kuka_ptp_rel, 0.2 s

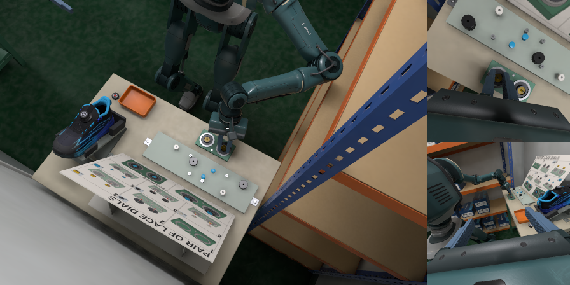R joints 2 48 25 121 -50 87 -50, 325 -237 247, 6 97 -22, 100 -6 2, 110. L joints 31 63 -36 118 -133 85 58, 462 344 37, 41 12 -91, 30 -95 0, 17. Torso joints 386. Base. Camera 778 473 1015, -30 -16 -94, -50 87 1

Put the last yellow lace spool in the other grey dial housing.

L: GRIP(31.9)
